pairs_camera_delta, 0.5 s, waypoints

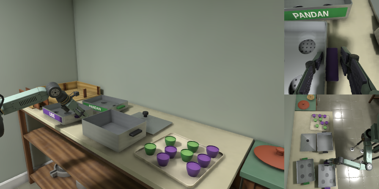R -371 126 1169, 39 61 68, 77 19 -61, 45. Base. Camera 485, 2 -96 -27

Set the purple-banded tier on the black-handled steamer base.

position x=+0 y=+0 z=+0 rotation rx=-0.1 ry=+0.2 rz=+0.1 grip=-44 | base forward=+0 left=-1 turn_left=+0.0
